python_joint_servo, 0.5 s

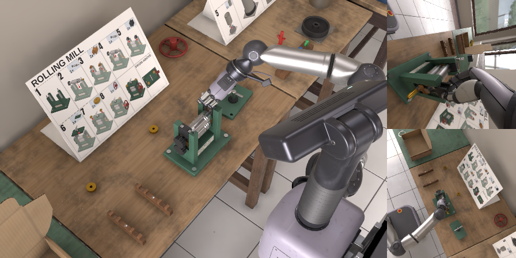R joints 133 80 46 105 -54 -54 -88, 485 -258 181, 45 -3 -89, 1 100 -3, 15, tips 12 28 106, 18 56 106, 3 56 106, -10 70 102. Torso joints 732. Base. Camera -21 465 1241, 37 -46 -81, -78 -63 0
arm.servo_j([2.325, 1.395, 0.807, 1.829, -0.942, -0.941, -1.532])
arm.gripper.move(0.015)
arm.move_thumb(0.012, 0.028, 0.106)
arm.move_index(0.018, 0.056, 0.106)
arm.move_middle(0.003, 0.056, 0.106)
arm.move_ring(-0.010, 0.070, 0.102)
torso.move(0.732)
base.move(0.000, 0.000, 0.000)

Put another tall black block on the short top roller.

arm.servo_j([2.285, 1.393, 0.782, 1.831, -0.939, -0.888, -1.568])
arm.gripper.move(0.001)
arm.move_thumb(0.013, 0.047, 0.100)
arm.move_index(0.017, 0.045, 0.104)
arm.move_middle(0.003, 0.048, 0.104)
